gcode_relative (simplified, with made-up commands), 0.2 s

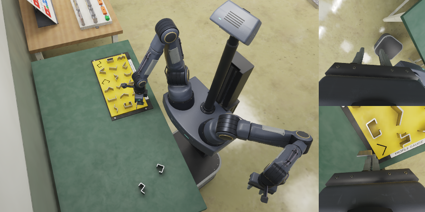R 276 -269 88, 0 0 -100, -63 -77 0, 2. L 152 500 197, 0 0 -100, 48 -88 0, 45. Base. Camera 789 483 1457, -36 -41 -84, -80 60 6

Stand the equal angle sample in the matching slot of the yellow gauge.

T1 G91 G1 X-15.7 Y-14.3 Z0.4 A0.1 B-0.1 C-8.0 S0.1
